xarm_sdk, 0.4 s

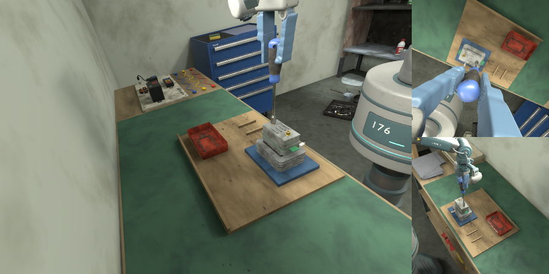R 502 -166 1161, 0 0 -100, 6 -100 0, 32. Base. Camera 862 238 1317, -29 -77 -57, -87 46 -16
arm.set_servo_cartesian([502.0, -165.9, 1160.5, -180.0, 0.1, 3.2])
arm.set_gripper_position(305)
base.move(0.0, 0.0, 0.0)

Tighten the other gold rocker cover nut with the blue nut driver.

arm.set_servo_cartesian([500.0, -166.1, 1160.8, -179.9, 0.2, -5.2])
arm.set_gripper_position(159)
